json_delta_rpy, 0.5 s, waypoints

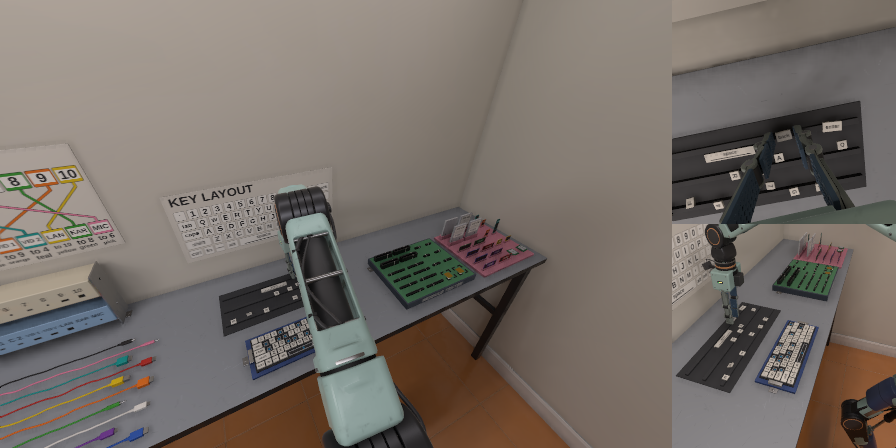R 648 -199 33, -1 -1 -100, -10 -99 1, 34. Camera -7 84 716, 68 -47 -56, -57 -82 0

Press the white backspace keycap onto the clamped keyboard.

{"arm": {"position": {"x": 0.0, "y": 0.1, "z": -1.5}, "rotation": {"roll": 0.2, "pitch": 0.1, "yaw": -0.7}, "grip": 0.14}}
